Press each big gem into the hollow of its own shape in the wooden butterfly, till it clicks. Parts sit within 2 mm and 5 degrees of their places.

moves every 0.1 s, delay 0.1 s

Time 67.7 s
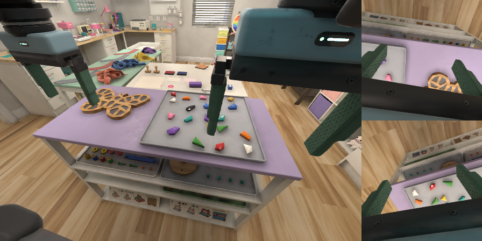C540 R527533282499600500404499527110e597502260 L440540319500600501404500527110e381495270 E516540

hold
B501501501
B504504504
B508509508
B512513513
B516517517
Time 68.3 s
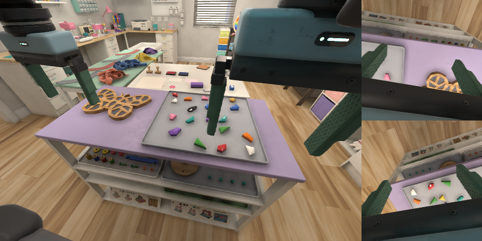C540 R527533282499600500404499527110e597502260 L440539319500600501404500527110e381495270 E516540

B520521520
B523524523
B526527526
B529531529
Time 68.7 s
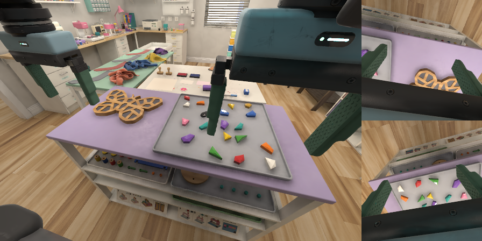C540 R527533282499600500404499527110e597502260 L440540319500600501404500527110e381495270 E516540

B531533532
B532535534
B533537535
B534538536
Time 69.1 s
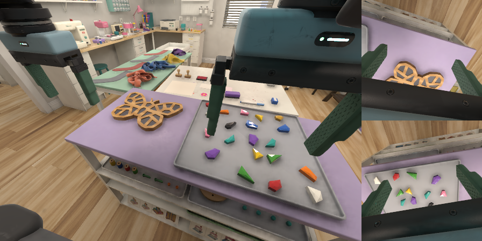C540 R527533282499600500404499527110e597502259 L440540319500600501404500527110e381495270 E516540

B535539537
B536539537
B535538537
B534537536
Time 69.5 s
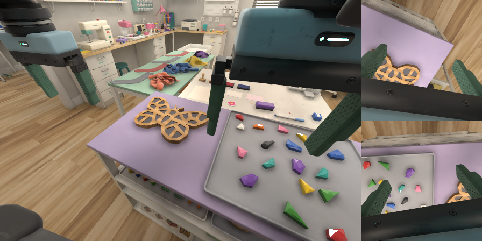C540 R527533282499600500404499527110e597502259 L441540319500600501404500527110e381495270 E516540

B533536535
B532534533
B530532530
B527530528
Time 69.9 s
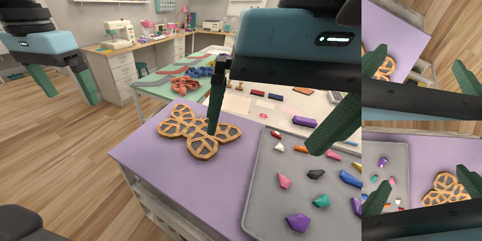C540 R527533282499600500404499527110e598502259 L441540319501600501404500527110e381495269 E516540

B524526525
B521522522
B518519519
B515516515
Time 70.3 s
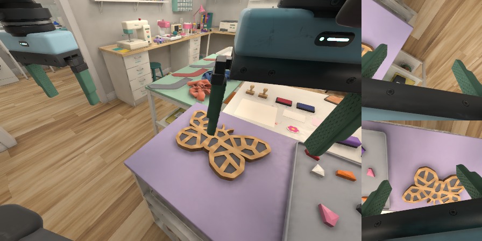C540 R527533282499600500404499527110e598502259 L441540319501600501404500527110e381495270 E516540

B511511511
B507507507
hold
hold
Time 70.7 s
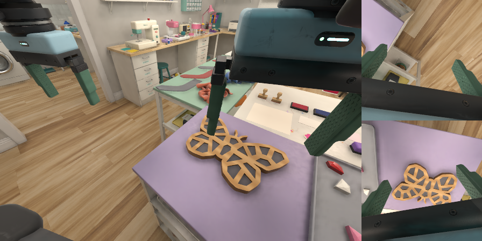C540 R527533282499600500404499527110e598502259 L441540319501600501404500527110e381495269 E516540

hold
hold
hold
hold
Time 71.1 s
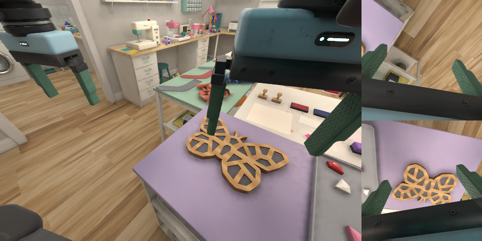C540 R527533282499600500404499527110e597502260 L441540319500600501404500527110e381495270 E516540

hold
hold
hold
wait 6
R503510501500501500460
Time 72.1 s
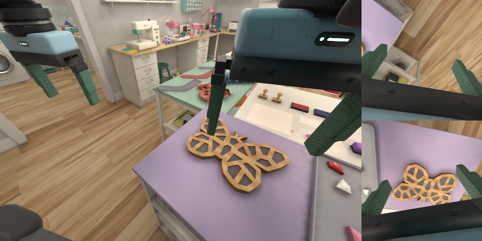C540 R527533282499600500404499527110e597502259 L441540319500600501404500527110e381495270 E516540

R508521502500502500460
R519535505500504500460
R532544507500507500460
R546549508500510500465e541531483
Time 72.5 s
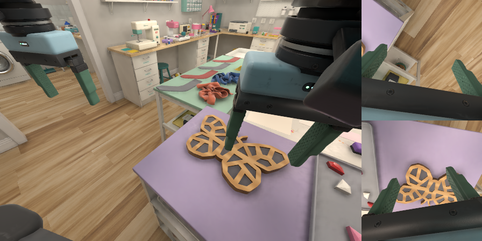C540 R533545283499600500405499532071e603507260 L441540319500600501404500527110e381495270 E516540

R556547507500512500500e547531472
R562537502500513500500e546529464
R563525498500514500500e541522458
R562513494500514500500
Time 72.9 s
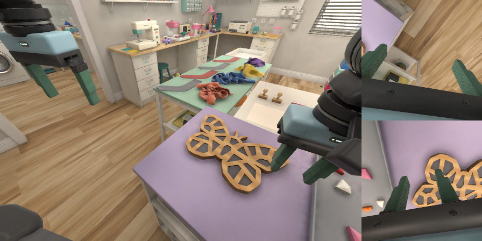C540 R558563285499600500413499549043e621521249 L441540319500600501404500527110e381495270 E516540

R562504489500514500500
R562500484500514499500
R560499481500514499500
R558499476500514500500e517509445
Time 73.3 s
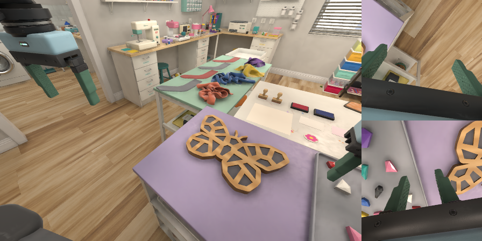C540 R586565280499600500425499566043e636529227 L441540319500600501404500527110e381495270 E516540

R557500472500514500500
R555500467500513499500
R552500465500513499500
R549500461499514499500
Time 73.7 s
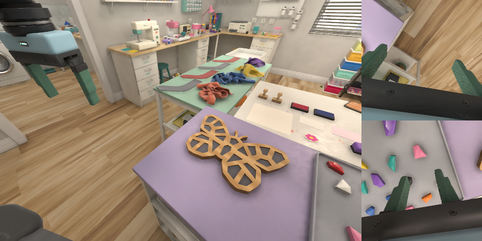C540 R610565267499600501440499580043e642534203 L441540319500600501404500527110e381495270 E516540

R546501457499514500500
R543502454500514500500
R539507451500514499500
R536518448500514499500
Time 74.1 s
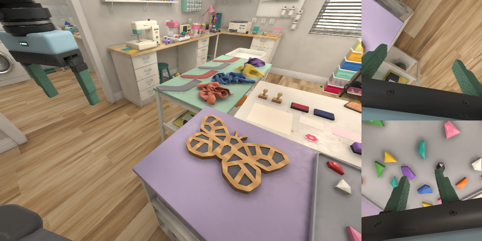C540 R630566247499600500459499591043e640541180 L441540319500600501404500527110e381495270 E516540

R531529448500513500500
R525539450500513500500e469501443
R520544456500511500500e468486449
R513543467499508500500e475485465
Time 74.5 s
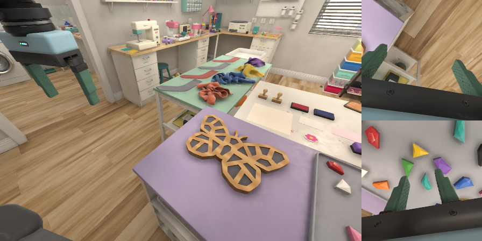C540 R643580225500600501478499598043e630545154 L441540319500600501404500527110e381495270 E516540

R507539480500505500500
R503531492
R501521498
R500510500
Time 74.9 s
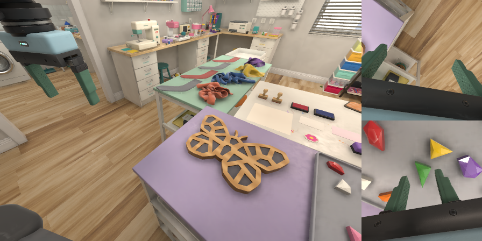C540 R646595217499600500484500599043e622541143 L441540319500600501404500527110e381495270 E516540

R500503500
hold
hold
R501504502
R501508503
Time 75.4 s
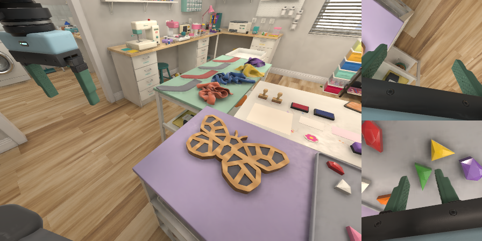C540 R646597217500600500484500599043e622541143 L441540319500600501404500527110e381495270 E516540

R501513503
R501515502499499499500
R501514501
R500511501500500500500e501504501
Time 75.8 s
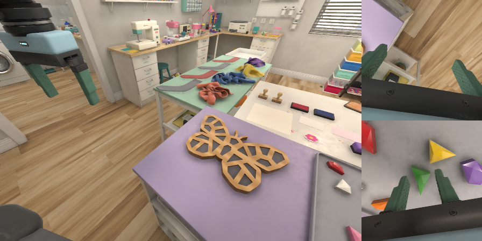C540 R647602218500600500483500599043e623541145 L441540319500600501404500527110e381495270 E516540

R500507500
R500503500500500500476
hold
hold
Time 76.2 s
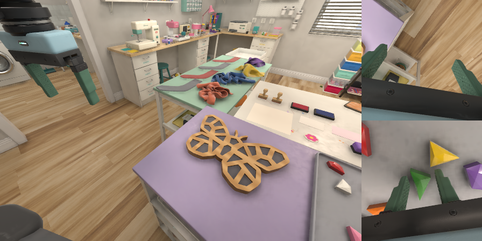C540 R647605218500600500483500599043e623542145 L440539319500600501404500527110e381494270 E516540

hold
R500498500
R500492500
R500485500
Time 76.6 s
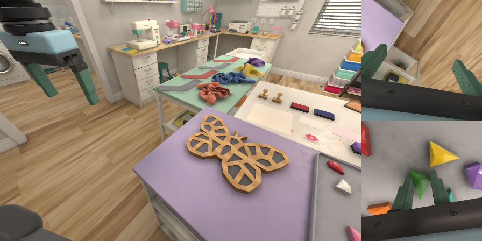C540 R647605218500600500483500599028e624541145 L441539319500600501404500527110e381494270 E516540

R499477502500501500500
R496471506500502500500
R490474517500506500500e510502513
R484481528500511500500
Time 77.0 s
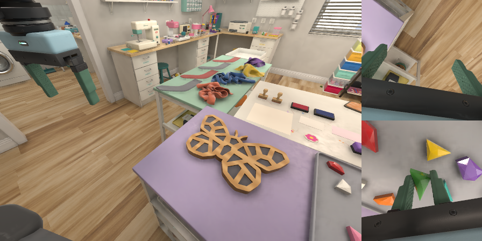C540 R646595219500600500485500599028e624541145 L441539319500600501404500527110e381494270 E516540

R478490540500516500500
R472497548500520500500
R468500552500521500500
R467500553500522500500
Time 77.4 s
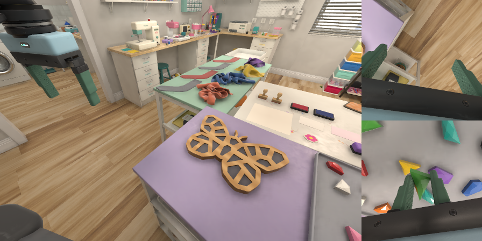C540 R637591236501600500508500600028e633541159 L441540319500600501404500527110e381495270 E516540

R465500553500522500500
R464499553501522500500
R463499552501523500500
R463500550500523500500
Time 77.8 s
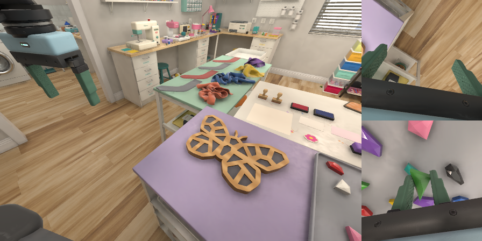C540 R621591259501600499539500592028e641543185 L441540319500600501404500527110e381495270 E516540

R462500550500522500500e499501563
R461500549501522500500e492498564
R459499548501522500500e487499562
R457500547501522500500e481500562
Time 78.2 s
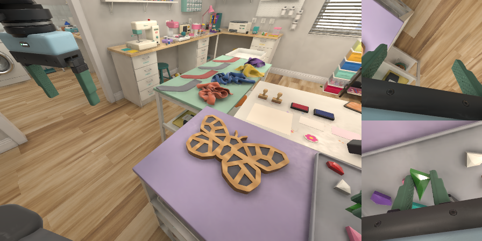C540 R604591281500600499568500573028e641543214 L441540319500600501404500527110e381495270 E516540

R457500547501522500500
R456500546501522500500
R455499544501522500500
R454499543501522500500
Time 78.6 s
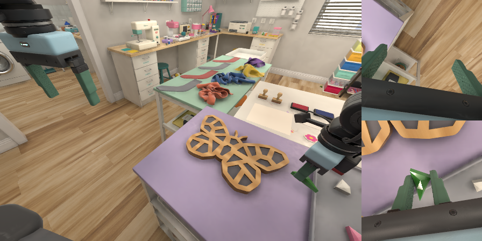C540 R585591302500600499588500547028e631544241 L441540319500600501404500527110e381495270 E516540

R453500543501522500500
R452500542500522500500e457496542
R451501540501522500500e453496539
R452501539501522500500e450497535
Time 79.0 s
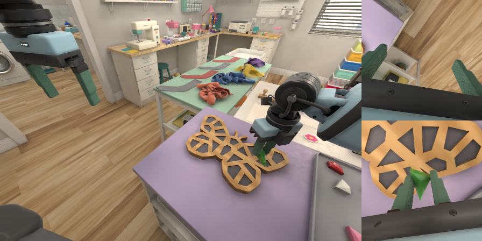C540 R564591321500600499599500515028e613543262 L441540319500600501404500527110e381495270 E516540

R455505535501520500500
R460508529501517500500
R472510520501512500500
R484510512501508500500
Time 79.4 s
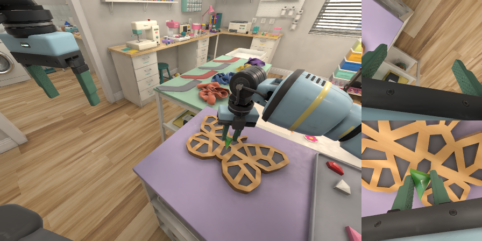C540 R544593335500600499599499485028e591543275 L441540319500600501404500527110e381495270 E516540

R494509506
R499506502
R501503501
hold
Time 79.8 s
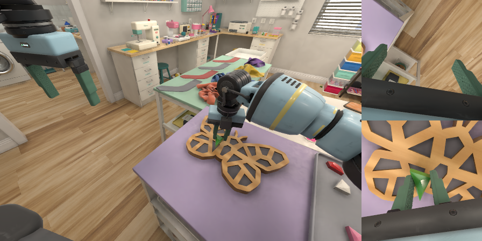C540 R539597339501600500598499478028e585545277 L441540319500600501404500527110e381495270 E516540

hold
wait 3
R501500499
hold
hold
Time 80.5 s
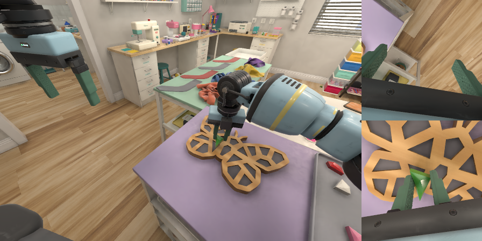C540 R539597339500600500598500479028e586545277 L441540319500600501404500527110e381495270 E516540

hold
R496505501
R492509502
R494511501
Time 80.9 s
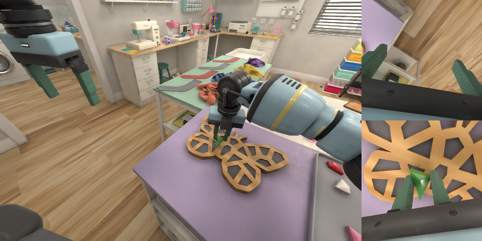C540 R539598339500600500598500479028e585545277 L441540319500600501404500527110e381495270 E516540

R498510501500500501500
R499509501
R499507501
R499504499
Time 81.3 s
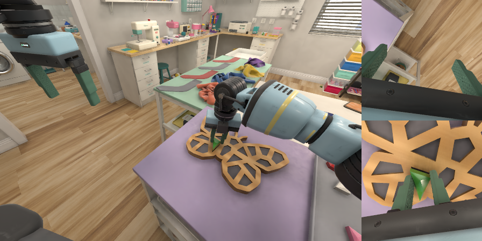C540 R537603339499600500598500479028e584548278 L441540319500600501404500527110e381495270 E516540

R500502498
R502502498
R503502499
R502502501
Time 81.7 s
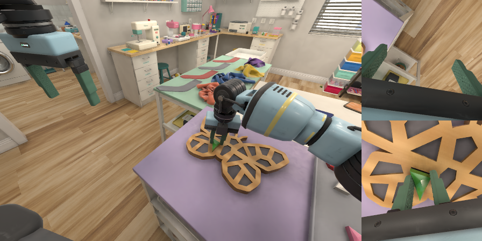C540 R537604339499600500598501479028e584548277 L441540319500600501404500527110e381495270 E516540

R502502503
R500503503
R498502501
R499502500
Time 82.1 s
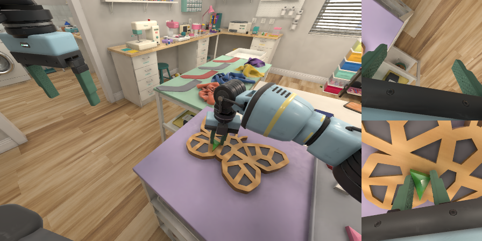C540 R537604339500600499598500479028e584549278 L441540319500600501404500527110e381495270 E516540

R500504499
R500507499
R500509499
R500511499
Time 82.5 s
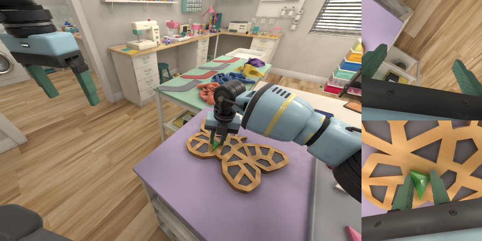C540 R537605340499600500598501479028e584549278 L441540319500600501404500527110e381495270 E516540

R500512499
R500512500
hold
R500508500
R500504500
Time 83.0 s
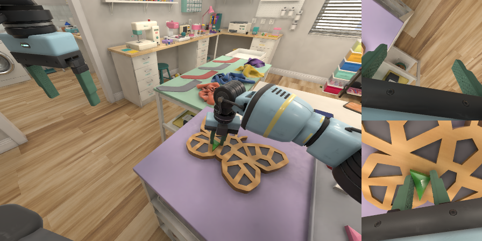C540 R538605340500600500598500479028e584549278 L441540319500600501404500527110e381495270 E516540

R500501499
R500499500
R500498500
hold
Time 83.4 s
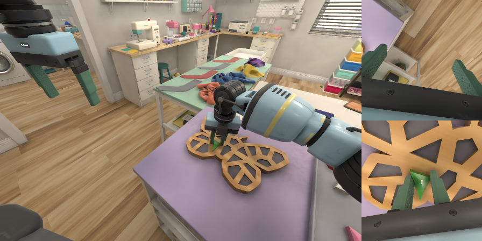C540 R538605339500600500598500479028e584549277 L441540319500600501404500527110e381495270 E516540

hold
R500500500
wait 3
R500500500500500500510
R500500500500500500505
hold
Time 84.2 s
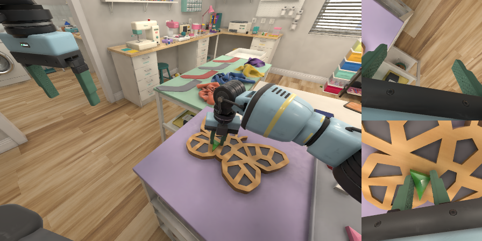C540 R537605339500600500598500479033e584549277 L441540319500600501404500527110e381495270 E516540

hold
R500498500
R500493499
R500488499
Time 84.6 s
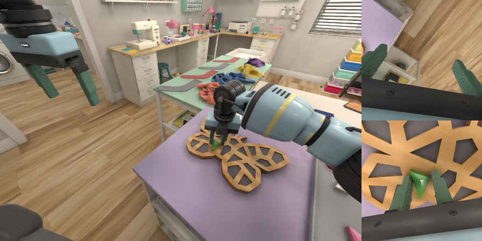C540 R537604339500600500598500479033e584549277 L441540319500600501404500527110e381495270 E516540

R501483499
R503482498
R509485494
R520491487500498500518
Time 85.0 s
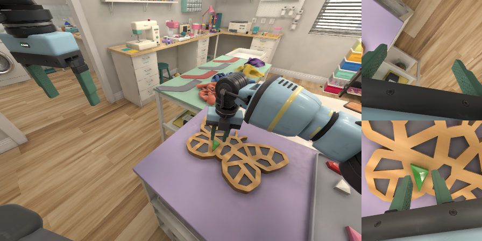C540 R538598339500600500598500479033e585545277 L441540319500600501404500527110e381495270 E516540

R533496479500496500500
R544499472499495500500
R551501468499494500500
R554501465500494500500
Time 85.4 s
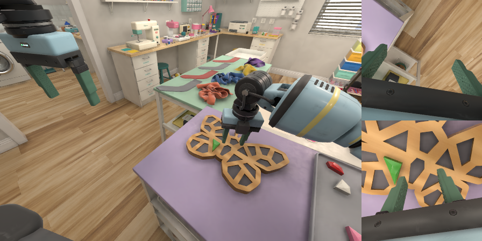C540 R551595330500600500599500484051e600545270 L441540319500600501404500527110e381495270 E516540

R555500464500494500500
R556500464499494500500
R556500464499493500500
R555501465499493500500
